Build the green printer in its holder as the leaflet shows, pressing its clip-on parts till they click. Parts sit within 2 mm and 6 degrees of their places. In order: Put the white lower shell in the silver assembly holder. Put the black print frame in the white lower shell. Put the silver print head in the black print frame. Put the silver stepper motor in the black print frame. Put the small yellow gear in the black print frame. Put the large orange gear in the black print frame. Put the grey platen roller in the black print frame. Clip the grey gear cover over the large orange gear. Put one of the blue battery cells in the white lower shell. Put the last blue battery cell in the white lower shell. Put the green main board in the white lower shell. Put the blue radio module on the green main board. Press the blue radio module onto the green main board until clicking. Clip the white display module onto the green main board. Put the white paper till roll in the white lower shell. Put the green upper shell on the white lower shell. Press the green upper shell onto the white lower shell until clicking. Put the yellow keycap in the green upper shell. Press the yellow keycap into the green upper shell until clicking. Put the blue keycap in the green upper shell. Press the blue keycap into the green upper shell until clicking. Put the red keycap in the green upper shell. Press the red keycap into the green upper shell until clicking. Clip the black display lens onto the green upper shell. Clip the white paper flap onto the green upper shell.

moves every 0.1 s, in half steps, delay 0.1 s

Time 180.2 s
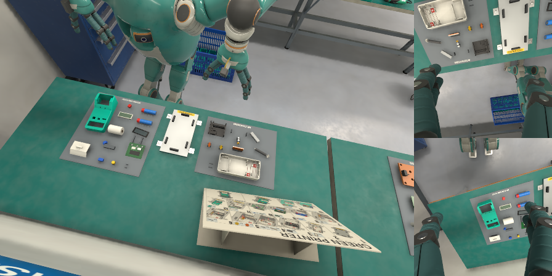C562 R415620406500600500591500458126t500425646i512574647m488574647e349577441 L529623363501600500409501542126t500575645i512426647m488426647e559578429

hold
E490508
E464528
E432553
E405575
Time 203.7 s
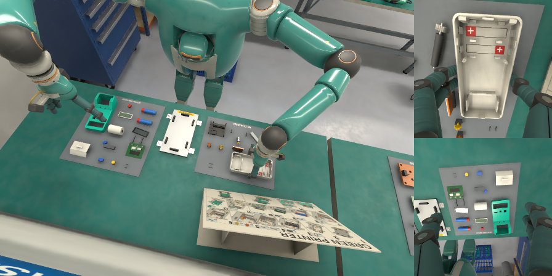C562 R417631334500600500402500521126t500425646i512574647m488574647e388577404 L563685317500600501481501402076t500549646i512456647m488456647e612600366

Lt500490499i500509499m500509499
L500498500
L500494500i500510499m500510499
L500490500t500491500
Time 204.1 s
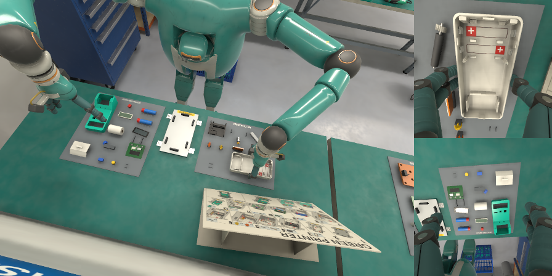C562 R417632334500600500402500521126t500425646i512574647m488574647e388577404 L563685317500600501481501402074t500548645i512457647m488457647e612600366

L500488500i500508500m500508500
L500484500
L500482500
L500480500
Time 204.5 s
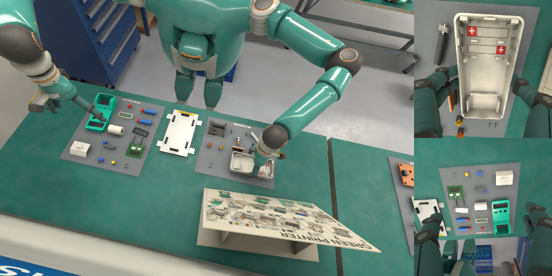C562 R417631334500600500402500521126t500425646i512574647m488574647e388577404 L563682317500600501481501402074t500549645i512458647m488458647e612599367

L500480500
L500486498
hold
hold
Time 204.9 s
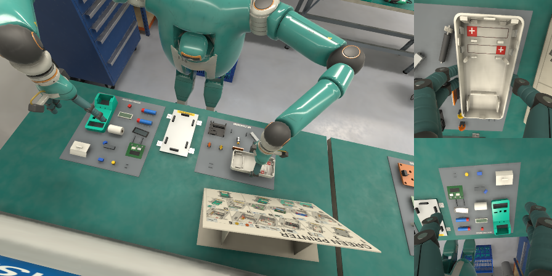C562 R417631334500600500402500521126t500425646i512574647m488574647e388577404 L563678317500600501481501402074t500549645i512458647m488458647e612597367

hold
L484492509500510500500
L465486519500520500500
L440484528500536500500
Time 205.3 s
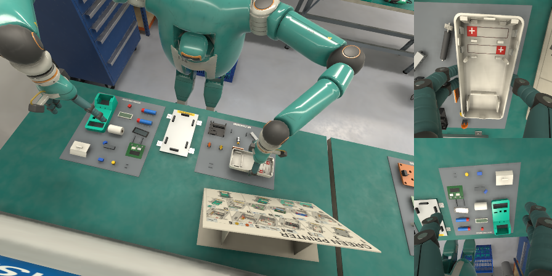C562 R417631334500600500402500521126t500425646i512574647m488574647e388577404 L560677318500600501476501403074t500549645i512458647m488458647e612597367

L418488539500550500500
L403488546500560500500e457496470
L394490552500566500500e446496466
L390492553500568500500e438502464
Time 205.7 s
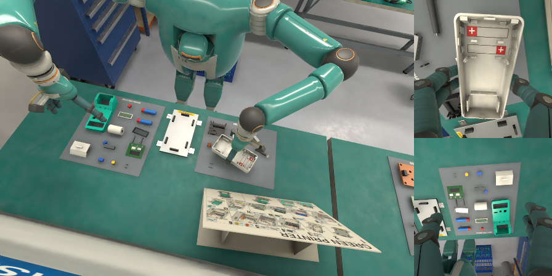C562 R417632334500600500402500521126t500425646i512574647m488574647e388577404 L541675327501600500440501420074t500549645i512458647m488458647e606597362

L390496553500568500500e429506463
L390504553502568502500e421512463
L390506553500566502500
L396512552500564500500
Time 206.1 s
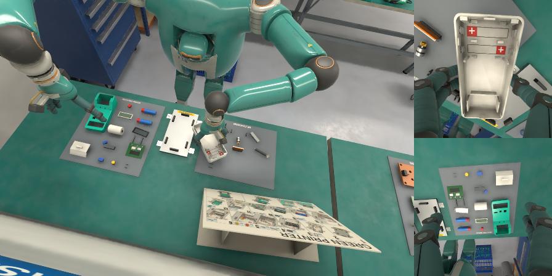C562 R417632334500600500402500521126t500425646i512574647m488574647e388577404 L517675339501600501408501462074t500549645i512458647m488458647e590598354

L400512549500562500500
L413512542500554502500
L430512535500546502500
L450512524500532502500
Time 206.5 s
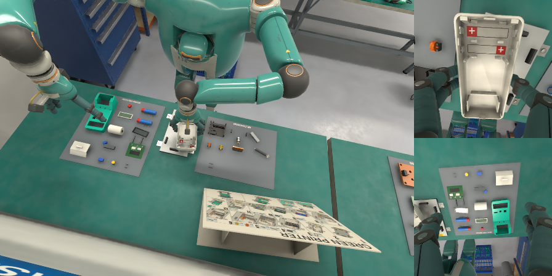C562 R417631334500600500402500521126t500425646i512574647m488574647e388577404 L496677349501600500400501506074t500549645i512458647m488458647e570602349

L466512515500520500500
L483508508500512500500
L495502503
hold
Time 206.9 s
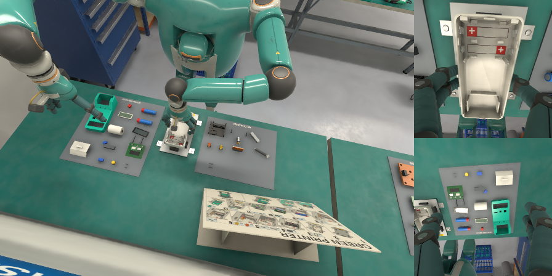C562 R417631334500600500402500521126t500425646i512574647m488574647e388577404 L490679352501600500402501520074t500549645i512458647m488458647e562604349

hold
L500502500
L500502500498498500500
L500504498
L500506498
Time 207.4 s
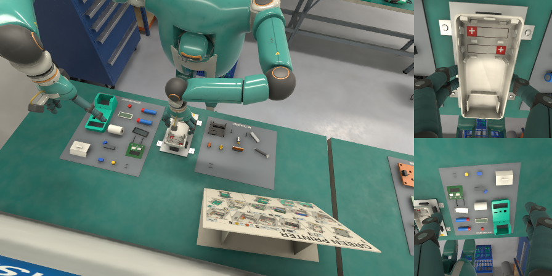C562 R417631334500600500402500521126t500425646i512574647m488574647e388577404 L490680352501600499402501519074t500549645i512458647m488458647e562604349

L500512500
L502516500
L502516500
L500514500
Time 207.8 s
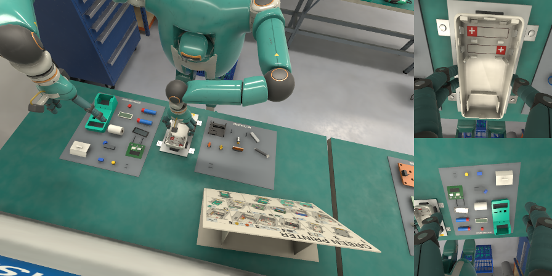C562 R417631334500600500402500521126t500425646i512574647m488574647e388577404 L490682352501600499402501519074t500549645i512458647m488458647e562606349

L500510500
Le496494501
hold
hold
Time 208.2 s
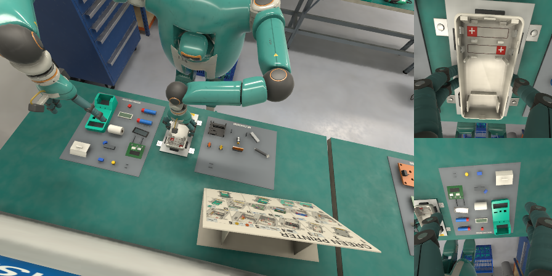C562 R417631334500600500402500521126t500425646i512574647m488574647e388577404 L490684352501600499402501519074t500549645i512458647m488458647e561606349

L500502500
L500500500t500492500i500505499m500505499
Lt500497500i500502500m500502500
Lt500501500i500499500m500499500
Lt500502500i500498500m500498500
Lt500503500i500497500m500497500
Lt500504500i500496500m500496500
Lt500507500i500490500m500490500
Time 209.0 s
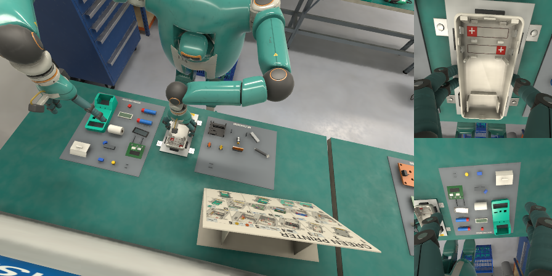C562 R417631334500600500402500521126t500425646i512574647m488574647e388577404 L490684352501600499402501519078t500551645i512456647m488456647e561606349

Lt500503500
hold
hold
hold
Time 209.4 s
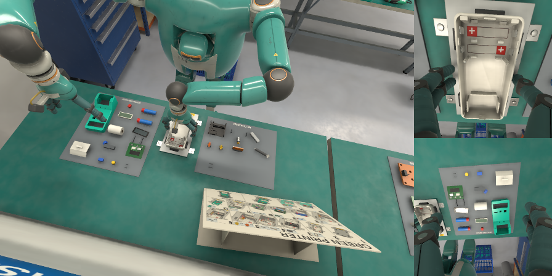C562 R417631334500600500402500521126t500425646i512574647m488574647e388577404 L490684352501600499402501519092t500555645i512447647m488447647e561606349

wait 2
L500496500
L500492500
L500486500
L500482502t500492500i500504500m500504500
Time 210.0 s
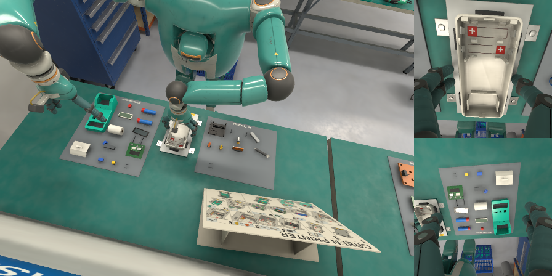C562 R417631334500600500402500521126t500425646i512574647m488574647e388577404 L490683352501600499402501519092t500555645i512446647m488446647e561605349

L502472502t500485500i500512500m500512500
L510466500i500512500m500512500
L535472503500500498500t500493500i500512500m500512500
L563482510i500512500m500512500
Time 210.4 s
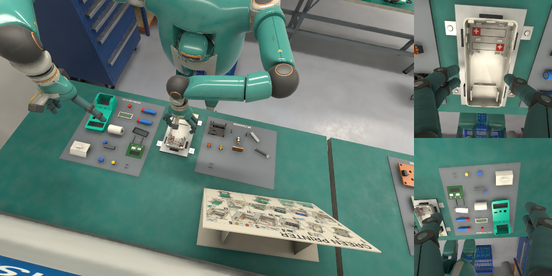C562 R417631334500600500402500521126t500425646i512574647m488574647e388577404 L491676352501600499402501519068t500542645i512457647m488457647e563602349

L586490513502500498500t500498500i500505500m500505500
L599498515502500498500t500496500i500505500m500505500
L599502515t500496500i500504500m500504500
L593504514500500498500t500495500
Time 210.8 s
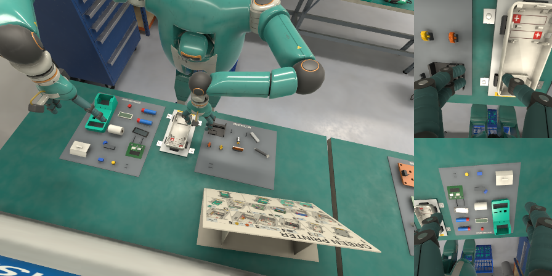C562 R417631334500600500402500521126t500425646i512574647m488574647e388577404 L511675355502600499402502519057t500539646i512465647m488465647e579599351

L580506510499500496500t500495500e568486525
L565508509t500498500i500502500m500502500
L546506507t500495499i500505499m500505499
L534504505t500498500i500501500m500501500
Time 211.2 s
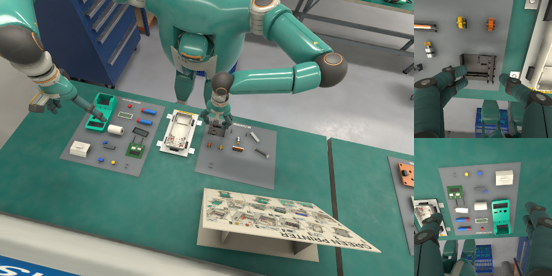C562 R417632334500600500402500521126t500425646i512574647m488574647e388577404 L527676357504600499402504519050t500535646i512468647m488468647e596597357

L519504502t500499500i500499500m500499500
hold
L500500500
hold
L500502500
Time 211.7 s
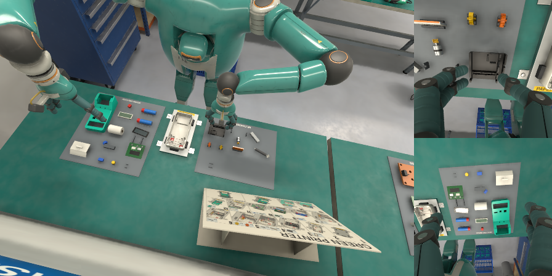C562 R417631334500600500402500521126t500425646i512574647m488574647e388577404 L531676358504600499402504519047t500533645i512468647m488468647e600597359

L500516498
L500530498500500498500
L500530498
L500522498t500496500i500504500m500504500
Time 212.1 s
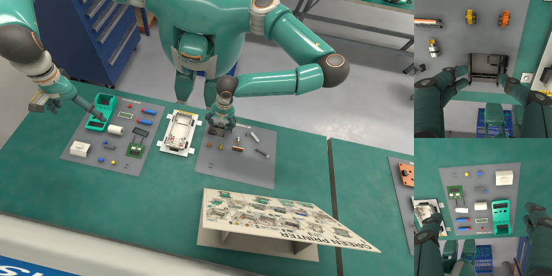C562 R417632334500600500402500521126t500425646i512574647m488574647e388577404 L531681358505600499402505519048t500533645i512468647m488468647e599599358

L500512500t500495500i500505500m500505500
Li500505500m500505500
Lt500495500i500505500m500505500
Lt500500501i500505500m500505500
hold
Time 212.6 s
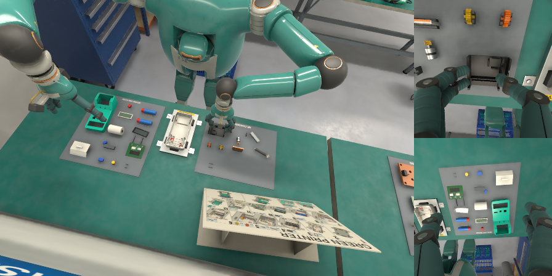C562 R417631334500600500402500521126t500425646i512574647m488574647e388577404 L531682357505600498402505519042t500529646i512471647m488471647e599600358

Li500506500m500506500
Li500506500m500506500
Lt500496499i500502500m500502500
Lt500492498i500504499m500504499
Lt500488497i500506498m500506498
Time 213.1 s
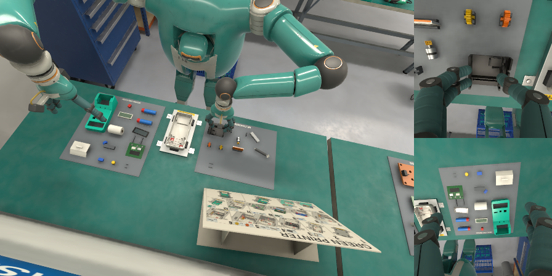C562 R417632334500600500402500521126t500425646i512574647m488574647e388577404 L531682357505600498402505519040t500531646i512474647m488474647e599600358

Lt500488497
hold
L502504502
L502500502
L502496500
L500490500
L500484500
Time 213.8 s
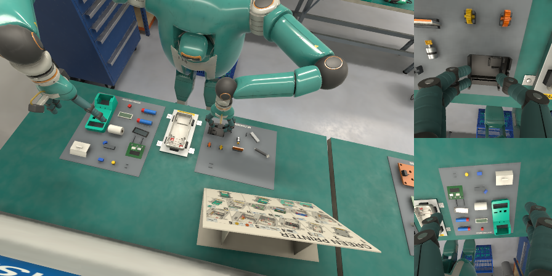C562 R417631334500600500402500521126t500425646i512574647m488574647e388577404 L531682358505600499402505519040t500530646i512473647m488473647e599600358

L500482500
L500480500
L500480500
L500488500
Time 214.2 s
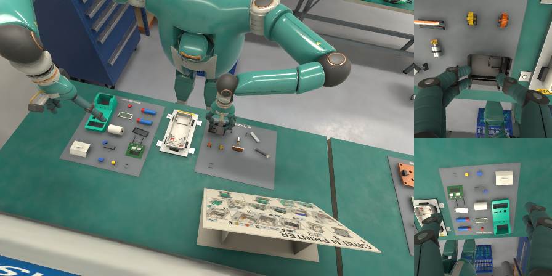C562 R417631334500600500402500521126t500425646i512574647m488574647e388577404 L531677358505600498402505519040t500530646i512473647m488473647e600598359

hold
hold
L479492498
L456484495e457492480
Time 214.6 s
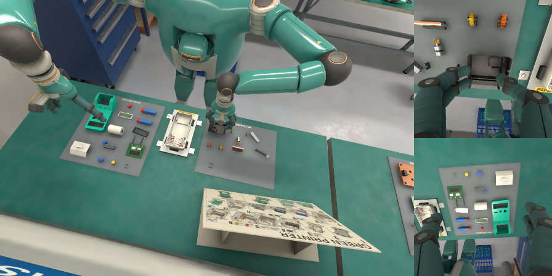C562 R417631334500600500402500521126t500425646i512574647m488574647e388577404 L531676358505600499402505519040t500530646i512473647m488473647e600597359

L431476492e435490472
L414474491e418494470
L400480488500498500500e406500470
L393488487e397504474
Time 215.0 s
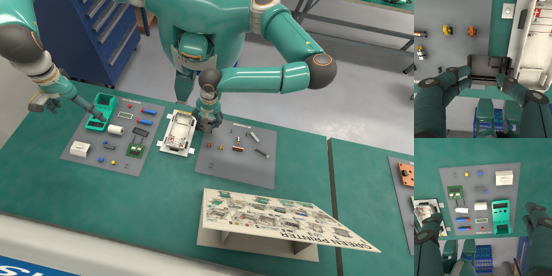C562 R417631334500600500402500521126t500425646i512574647m488574647e388577404 L514671356505600499402505519040t500530646i512473647m488473647e587595353

L402494487
L418502490
L443508493
L466514495
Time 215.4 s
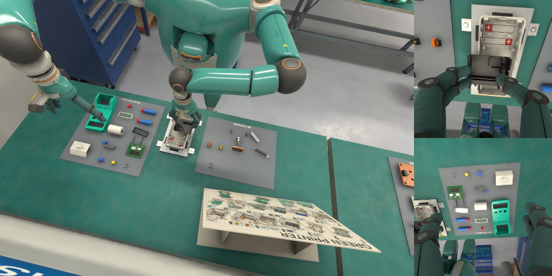C562 R417631334500600500402500521126t500425646i512574647m488574647e388577404 L494671353505600499402505518040t500530646i512473647m488473647e566597349

L485510497
L496504499
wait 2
L502502500
L504504499
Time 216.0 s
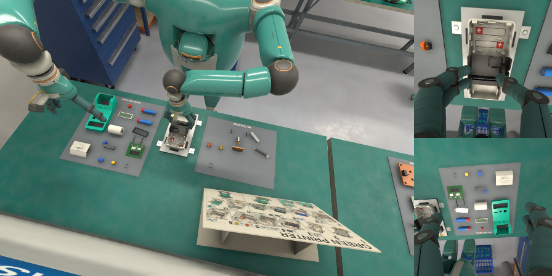C562 R417631334500600500402500521126t500425646i512574647m488574647e388577404 L491672353505600499402505518040t500530646i512473647m488473647e561599349

L502504500
L500506500
L500510500
L500514500
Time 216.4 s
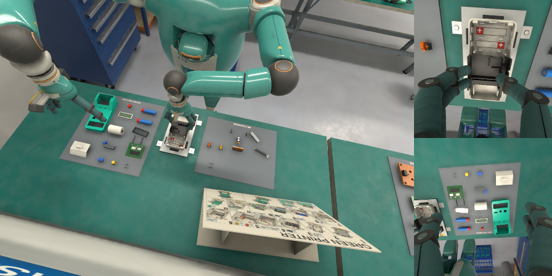C562 R417631334500600500402500521126t500425646i512574647m488574647e388577404 L491673353505600499402505518040t500530646i512473647m488473647e561599349

L500516500
L500516500
L500516500
L500514500
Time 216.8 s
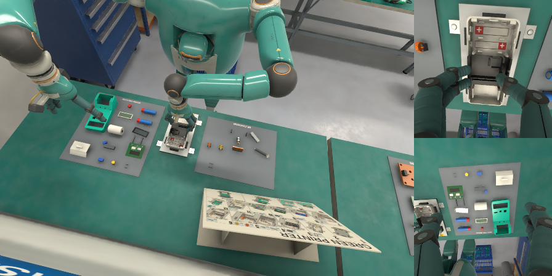C562 R417631334500600500402500521126t500425646i512574647m488574647e388577404 L491677353505600499402505518040t500530646i512473647m488473647e561601349

L500508500t500492498i500505499m500505499
Lt500498499i500500499m500500499
Lt500501500i500497500m500497500
Lt500502500i500496500m500497500
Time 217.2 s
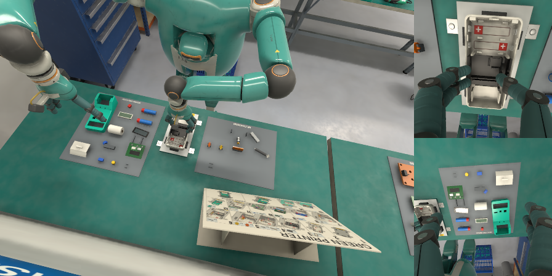C562 R417631334500600500402500521126t500425646i512574647m488574647e388577404 L491678353505600499402505518040t500530646i512473647m488473647e561602349

Li500497500m500497500
hold
hold
hold
L500496500
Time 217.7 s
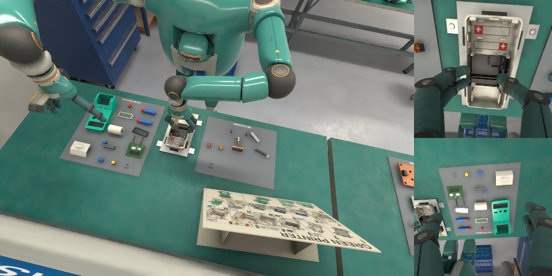C562 R417631334500600500402500521126t500425646i512574647m488574647e388577404 L491678353505600499402505518045t500531646i512469646m488469646e561602349

L500492500
L500486500
L500482500
L500476500
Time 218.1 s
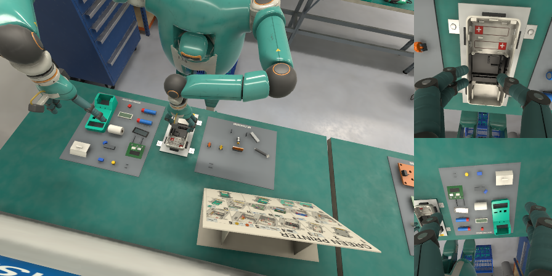C562 R417631334500600500402500521126t500425646i512574647m488574647e388577404 L491676353505600499402505518045t500531646i512469646m488469646e561601349

L500474500
L500484500
hold
L500500500
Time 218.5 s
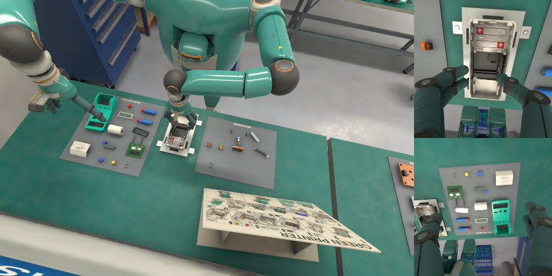C562 R417631334500600500402500521126t500425646i512574647m488574647e388577404 L491672353505600499402505518045t500531646i512469646m488469646e562599349

hold
L504500499500498500500t500495500i500504500m500504500
L521500494500486500500t500487500i500512500m500512500
L542498487500470500500t500487500
L565496481500452502500t500494500i500511500m500511500
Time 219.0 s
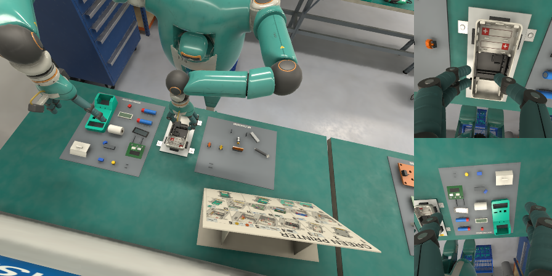C562 R417632334500600500402500521126t500425646i512574647m488574647e388577404 L494672352505600499401505511031t500524646i512476647m488476647e564599349

L581494475500438502500t500496500i500505500m500505500e582484512
L591496473500432500500t500497499i500501500m500501500
L596498472502428500500t500493498i500502499m500502499
L598504470502426500500t500499500i500501500m500502500
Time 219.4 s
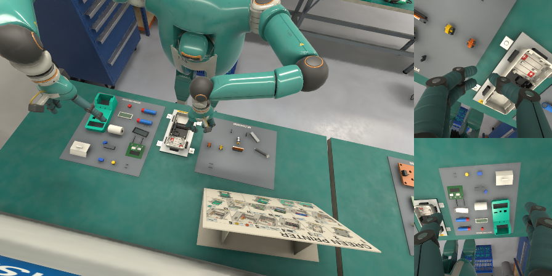C562 R417631334500600500402500521126t500425646i512574647m488574647e388577404 L513671346504600501407504464018t500517645i512482647m488482647e581596351

L596508468502428500500
L596514470502428500500
L594518473502428498500
L585518475502436498500e554494534
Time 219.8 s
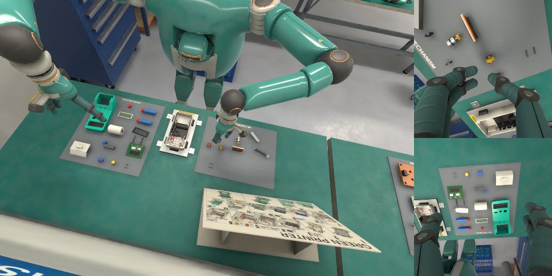C562 R417631334500600500402500521126t500425646i512574647m488574647e388577404 L534673340502600504441504420016t500517646i512483647m488484646e600596359

L573518477502444498500
L556514483502458498500
L538510488502470498500
L519506494500484498500
